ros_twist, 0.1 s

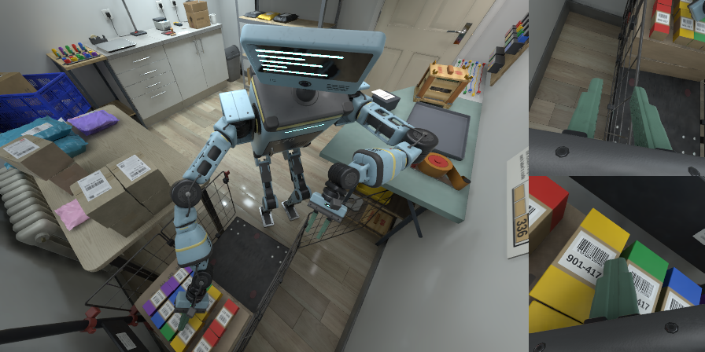R 619 -633 614, 53 -59 -61, -23 -79 57, 0. L 530 -107 889, 42 -54 -73, -79 -61 0, 29. Base. Camera 724 -331 1490, -61 18 -77, 30 95 -2

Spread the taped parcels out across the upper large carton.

right_twist: {linear: {x: 0.009, y: 0.004, z: 0.058}, angular: {x: 0.00, y: 0.00, z: 0.00}}
right_gripper: {position: 0.000}
left_twist: {linear: {x: 0.000, y: 0.000, z: 0.000}, angular: {x: 0.00, y: 0.00, z: 0.00}}
left_gripper: {position: 0.029}
cmd_vel: {linear: {x: 0.000, y: 0.000}, angular: {z: 0.00}}
